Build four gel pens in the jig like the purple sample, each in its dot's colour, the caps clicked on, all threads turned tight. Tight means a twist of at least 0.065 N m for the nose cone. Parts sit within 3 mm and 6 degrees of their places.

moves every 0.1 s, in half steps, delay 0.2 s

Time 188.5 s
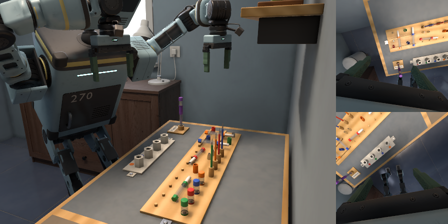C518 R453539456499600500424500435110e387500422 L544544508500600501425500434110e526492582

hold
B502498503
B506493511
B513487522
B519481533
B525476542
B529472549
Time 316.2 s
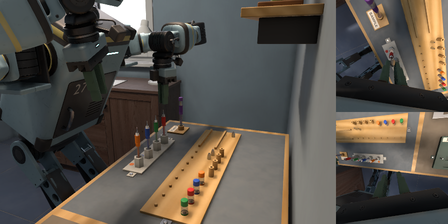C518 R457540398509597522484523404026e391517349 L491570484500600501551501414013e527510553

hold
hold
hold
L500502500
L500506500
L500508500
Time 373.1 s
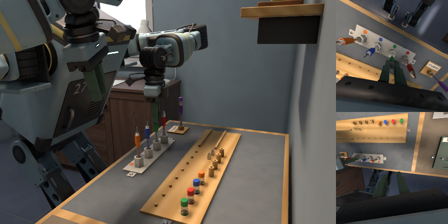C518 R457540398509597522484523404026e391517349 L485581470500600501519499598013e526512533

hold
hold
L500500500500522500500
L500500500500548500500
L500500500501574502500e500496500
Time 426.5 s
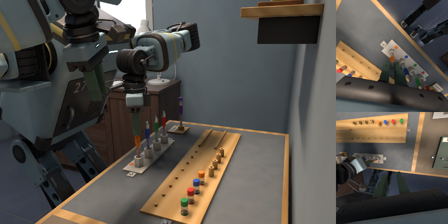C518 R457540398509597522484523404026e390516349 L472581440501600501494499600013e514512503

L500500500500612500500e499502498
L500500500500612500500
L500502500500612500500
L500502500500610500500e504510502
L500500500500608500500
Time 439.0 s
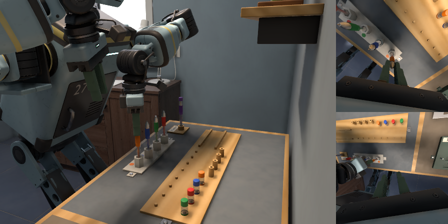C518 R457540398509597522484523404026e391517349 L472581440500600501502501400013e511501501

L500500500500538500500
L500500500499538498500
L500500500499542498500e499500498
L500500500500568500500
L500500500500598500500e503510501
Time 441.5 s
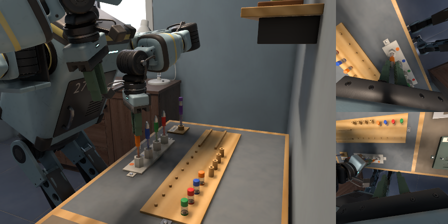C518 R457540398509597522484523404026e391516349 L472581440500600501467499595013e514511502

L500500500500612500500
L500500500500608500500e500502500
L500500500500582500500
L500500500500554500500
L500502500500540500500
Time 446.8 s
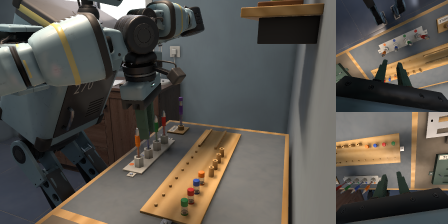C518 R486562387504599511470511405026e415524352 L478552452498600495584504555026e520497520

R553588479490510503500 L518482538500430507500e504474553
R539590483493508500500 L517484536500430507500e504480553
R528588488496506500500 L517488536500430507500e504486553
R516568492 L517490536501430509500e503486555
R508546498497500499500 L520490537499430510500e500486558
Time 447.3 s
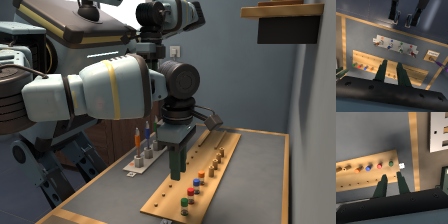C518 R501585381499600501459501409026e428532357 L483547462497600492531508595026e522492534

R503524501 L518490538499430510500e497486556
L518490538501430509500
L517492536501432509500
L517492536502432511500
L518494538500430512500e489492556
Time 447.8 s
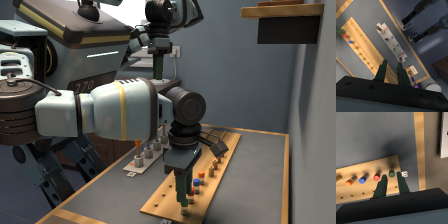C518 R504596380499600500459499409026e431536359 L488545473495599489464509593026e521488550

L521494539500430512500e486490558
L519494540501432513500e488498557
L519494540501432513500e486500553
L521496541503432512500e484500559
L522496543504432514500e482502558
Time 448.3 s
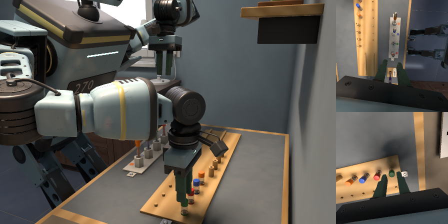C518 R504596380499600500458499409026e431536359 L493543483493599485414502550026e519487566

L523496545502430515500e486520558
L523496545502432515500e489530558
L525498548502434515500
L527498552502434515500
L528496558505434516500e476534564
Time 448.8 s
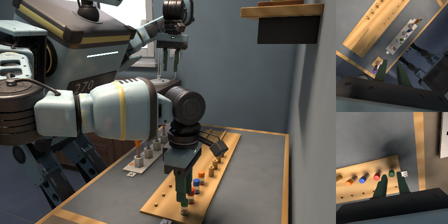C518 R504596380499600500458499409026e431536359 L499542495491598481402488486026e514491582

L532496565505438516500e473542563
L538498573502458511500e462540568
L538500578500480504500
L530500564
L522500543
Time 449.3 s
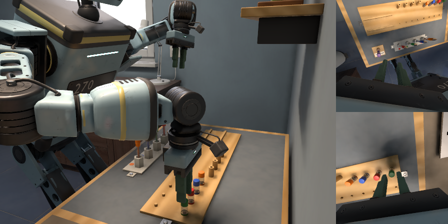C518 R504596380499600500458499409026e431536359 L508541512489597478426477436026e506500600

R499500498 L512500520
hold
L500500500
hold
R500502500
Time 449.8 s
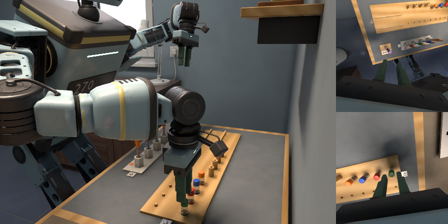C518 R504596380499600500458499409026e430536359 L513541523490597478428477434026e501505608

R500512500
R501522502
R501526502
R500528500
R500524500
R500514500
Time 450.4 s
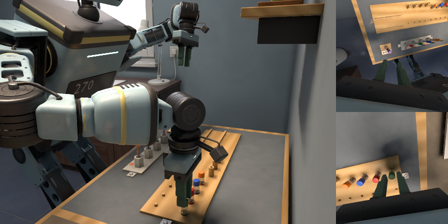C518 R504599380499600500458499409026e431538360 L513541523490597478428477434026e501505608

R500506500
hold
hold
R500500500500500500474
hold
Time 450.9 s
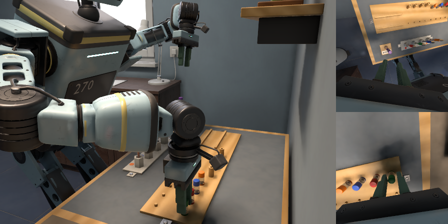C518 R504603380499600500458499409026e431540360 L513541523490597478428477434026e501505608

hold
hold
hold
hold
R501480502
R499456505
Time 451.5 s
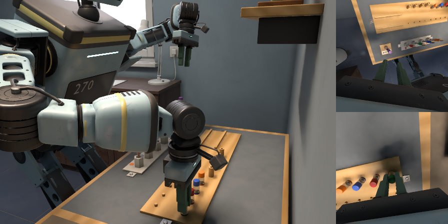C518 R504603380499600500458499409017e431540360 L513541523490597478428477434026e501505608

R496434521
R492422537
R488422557
R484430570
R482440581
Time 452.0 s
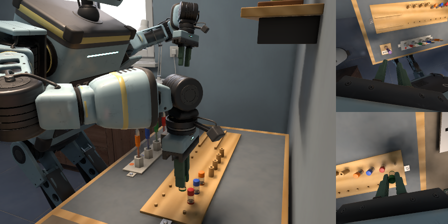C518 R503588386500600499458499409017e431535359 L513541523490597478428477434026e501505608

R482448586e525474510
R481456591e530478515
R481460596
R479466597
R478470598
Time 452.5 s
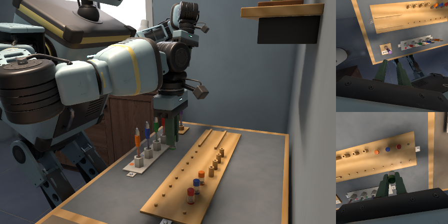C518 R498574406499600499459499409017e437528362 L513541523490597478428477434026e501505608

R479474600
R479478600
R480482601e554484549
R480486601e552462550
R479490600e550466556
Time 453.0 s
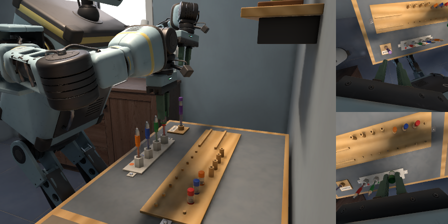C518 R492565436499600499459498409017e451525372 L513541523490597478428477434026e501505608

R479496600e551482568
R480506594
R482518579
R490524548
R496526521
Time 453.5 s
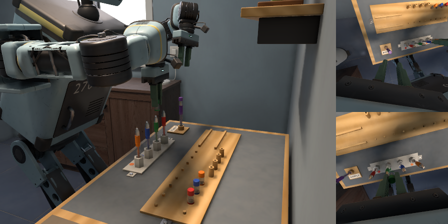C518 R486565463499600498459498409017e465519389 L513541523490597478428477434026e501505608

R499518505
hold
R500500500
hold
R500502500
R500510500
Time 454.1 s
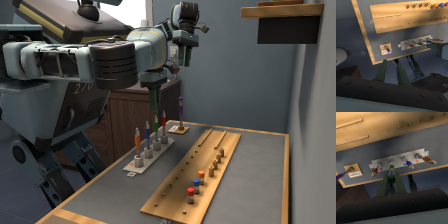C518 R485569468499600499459499409017e468522394 L513541523490597478428477434026e501505608

R500518500
R500524500
R500526500
R500522500
R500520500
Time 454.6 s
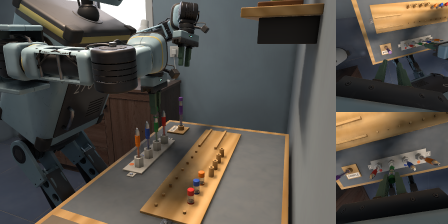C518 R485573468499600499459498409017e468524394 L513541523490597478428477434026e501505608

R500518500
R499516498
R496520498
R496526498
R498528497
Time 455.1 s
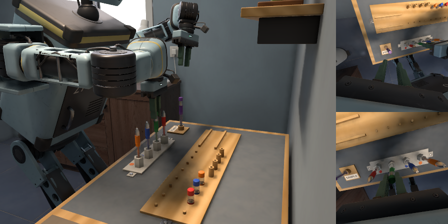C518 R485577468500600499459499409018e468526394 L512541523490597478428477434026e501505608

R498526497
R496522498
hold
hold
R500508500
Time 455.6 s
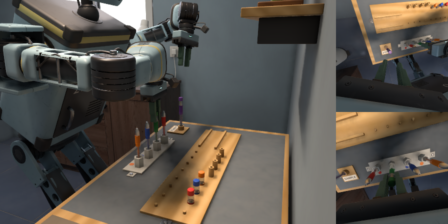C518 R485580468500600499459499409017e467528394 L512541523490597478428477434026e501505608

R503502501499500503510
R503502501500500500509
R500500500500500500500
hold
hold
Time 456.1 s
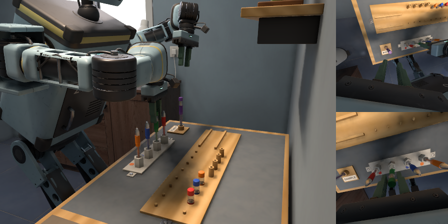C518 R485580468500600499459499409026e467528394 L513541523490597478428477434026e501505608

hold
R500480500
R502458499
R502442496
R505436485
R512446458
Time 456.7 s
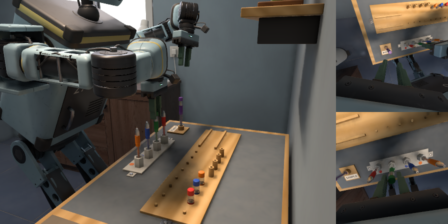C518 R485575468499600499459499409026e468526394 L513541523490597478428477434026e501505608

R522462428
R527480411
R529494402
R529508402
R529514402
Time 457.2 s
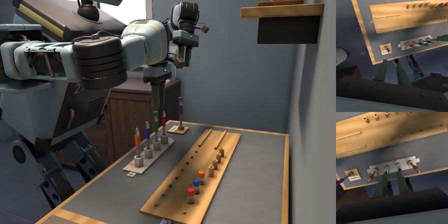C518 R489563454500600499459499409026e461520384 L513541523490597478428477434026e501505608

R528520401
R529524402
R529530405e460508466
R529534405
R526538409
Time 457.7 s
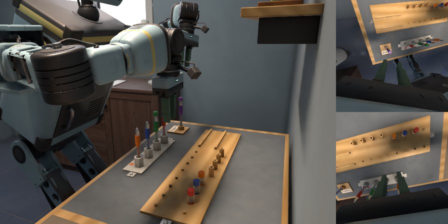C518 R497567427499600500459499409026e448523369 L513541523490597478428477434026e501505608

R527546411
R525554414
R525560422
R520568434
R515570448
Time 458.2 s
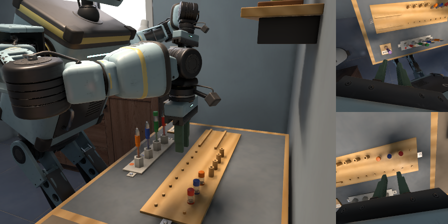C518 R505579402499600500459500409026e439528363 L513541523490597478428477434026e501506608

R510558470
R504542488
R501522497
hold
hold
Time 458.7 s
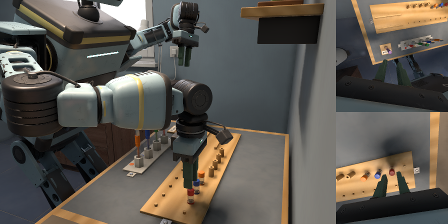C518 R508594390499600500459500409026e438535363 L513541523490597478428477434026e501506608

R500510500
R500522500
R501528502
R501528502
R500522500
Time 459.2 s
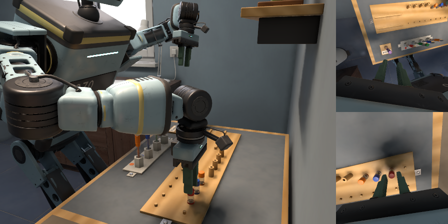C518 R508598390499600500458500409026e438536363 L513541523490597478428477434026e501505608

R500516500
hold
hold
R500500500500500500474
hold
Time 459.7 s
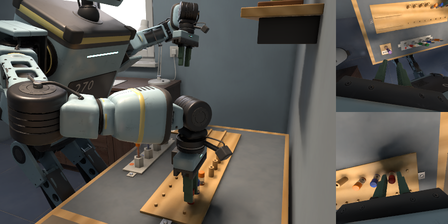C518 R509603390499600500458499409026e438538364 L513541523490597478428477434026e501506608

hold
hold
hold
hold
R499478503
R499454505
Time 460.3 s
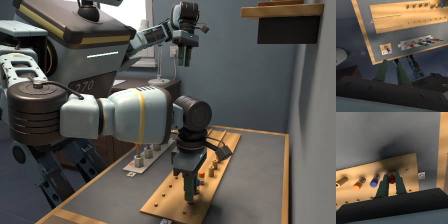C518 R509603390499600500458499409017e438538364 L513541523490597478428477434026e501506608

R496432521
R492422540500500500500e505460497
R489420563
R486430577
R483442588
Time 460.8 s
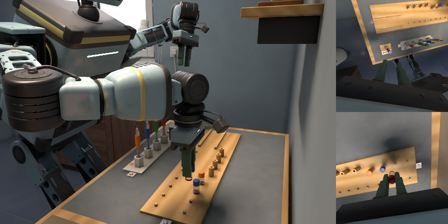C518 R507587396500600500458500409017e438532363 L513541523490597478428477434026e501505608

R484448592
R482456598
R482460600
R482468600
R483470602
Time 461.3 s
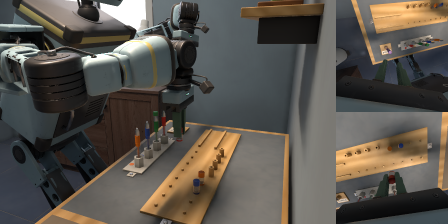C518 R503572421499600499459499409017e447526368 L513541523490597478428477434026e501505608

R483474602
R481478603e549482557
R482482605e548482564
R482486605e547488570
R482492605e544492576
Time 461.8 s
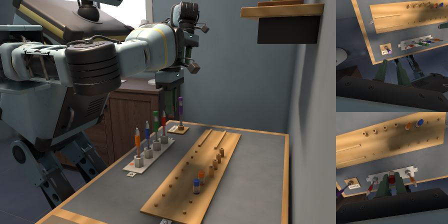C518 R498565450499600499459499409017e460522382 L513541523490597478428477434026e501505608

R482498605
R482506598
R484516585
R490524553
R496528524
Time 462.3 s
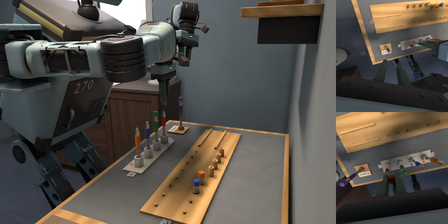C518 R493565478499600499459499409017e472520403 L513541523490597478428477434026e501505608

R499518505
hold
hold
hold
R500510500
R502520499
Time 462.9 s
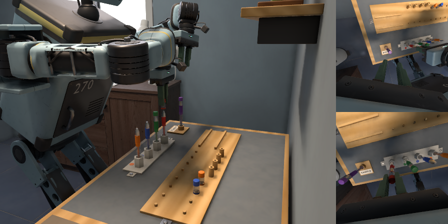C518 R492569483500600499459499409017e474522409 L513541523490597478428477434026e501505608

R502524499
R500524500
R498524501
R500520500
R500514500
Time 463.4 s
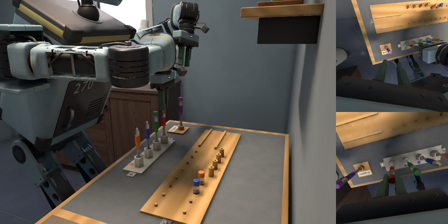C518 R492574483499600499459499409017e474525409 L513541523490597478428477434026e501505608

R499512498
R499514498
R499520498
R496524498
R496526498
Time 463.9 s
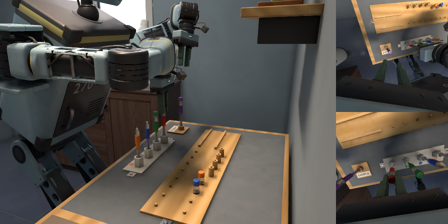C518 R492577483500600499459499409017e473526409 L512541523490597478428477434026e501505608

hold
hold
hold
R502510499
R502502499499500503510
R500500500499500503509
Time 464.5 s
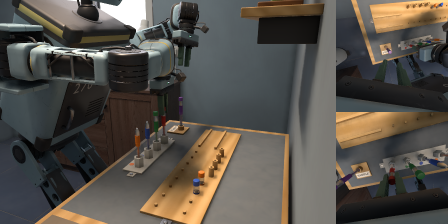C518 R492578483500600499458500409017e473527409 L512541523490597478428477434026e501505608

R500500500500500500500
hold
hold
hold
R501478502
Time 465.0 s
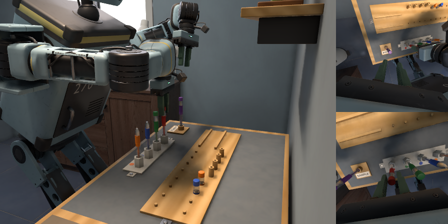C518 R492578483499600499459499409026e473527409 L513541523490597478428477434026e501505608

R502456499
R503436489
R506428475
R514438447
R521460419
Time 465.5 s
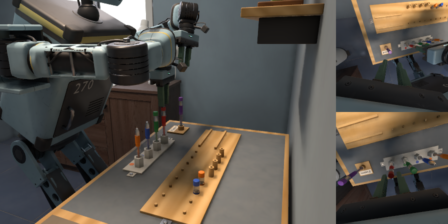C518 R492567481500600499459499409026e473522408 L513541523490597478428477434026e501505608

R525480403
R526496397
R526508397
R526518397
R526524397
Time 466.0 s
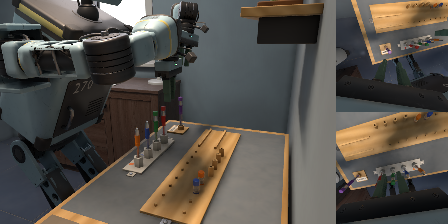C518 R498560457499600500459500409026e466518392 L513541523490597478428477434026e501505608

R527528402
R526536404
R525542403
R523544407
R524550408
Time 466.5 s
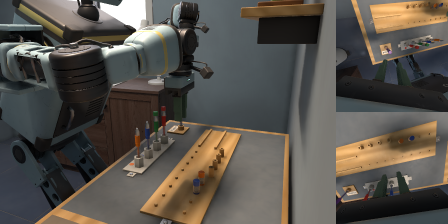C518 R505568430499600500459500409026e455523376 L513541523490597478428477434026e501505608

R524558413
R522566421
R518570433
R513572448
R507562470
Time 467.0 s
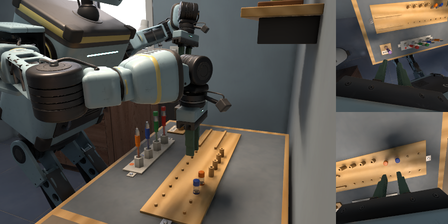C518 R512584406499600500459500409026e446530368 L513541523490597478428477434026e501505608

R503544486
R502522496
hold
hold
hold
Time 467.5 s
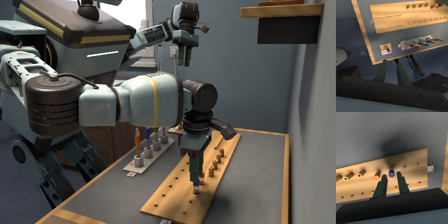C518 R513596400499600500458500409026e444536368 L513541523490597478428477434026e501505608

hold
R500510500
R500522500
R498528501
R498528501
R500522500
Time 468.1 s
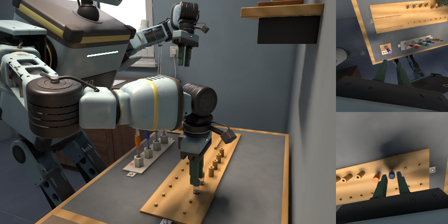C518 R513599400499600500458500409026e444537368 L513541523490597478428477434026e501505608

R501514502
R500508500
hold
hold
R500500500500500500474
